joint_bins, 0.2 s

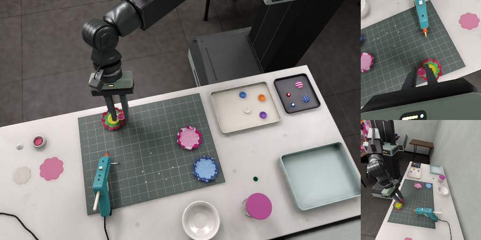R joints -32 239 19 -74 128, 712 505 890, 6 42 -91, 99 -16 -1, 26. Torso joints 622. Camera 614 841 1619, -10 -36 -93, -97 23 1

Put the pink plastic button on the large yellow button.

129 148 119 120 129 50 128
